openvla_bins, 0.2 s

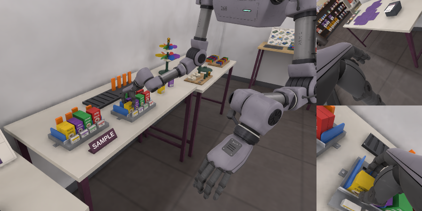R -174 -10 1208, -4 88 47, -84 -29 47, 42, tips 15 18 125, 23 75 126, 5 75 125, -11 40 62, -27 38 56. L 158 202 567, -4 88 47, 86 -21 47, 96, tips 15 12 123, 26 -105 124, 5 -106 125, -16 -106 122, -40 -102 103. Base. Camera 660, 4 -88 -47

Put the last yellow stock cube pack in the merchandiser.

129 117 123 128 126 127 111 128 128 128 128 128 128 128 128 128 128 128 129 128 128 129 128 128 128 128 128 128 255 128 128 128 128 128 128 128 128 128 128 128 128 128 128 128 128 128 128
